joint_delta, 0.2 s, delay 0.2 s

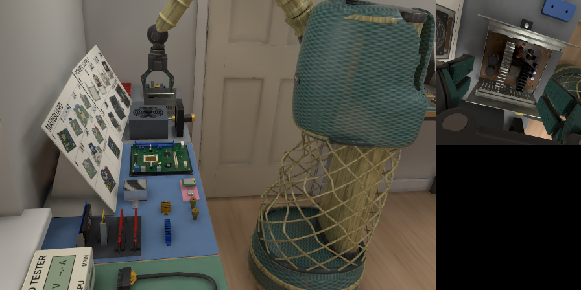R joints 137 -4 -5 104 11 -34 76, 742 -239 110, 0 0 -100, -100 -7 0, 102. Torso joints 580. Base. Camera 663 1335 638, -12 -88 -45, -99 9 7

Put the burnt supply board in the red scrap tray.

R451498503493505544495500
